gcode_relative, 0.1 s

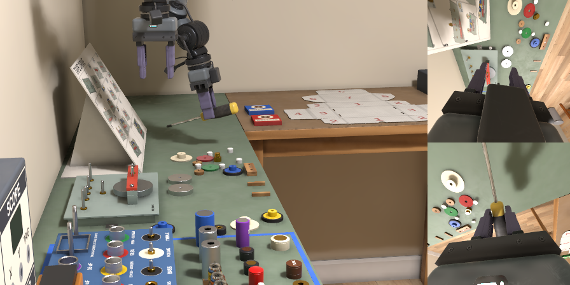R 142 -9 99, -20 6 -98, -28 -96 0, 29. L 278 220 251, 0 1 -100, -99 15 0, 52. Base. Camera 267 1793 526, -7 -96 -27, -100 8 -2

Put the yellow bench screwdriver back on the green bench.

T1 G91 G1 X-4.2 Y-5.0 Z-11.4 A-0.8 B-3.0 C3.5 S0.0
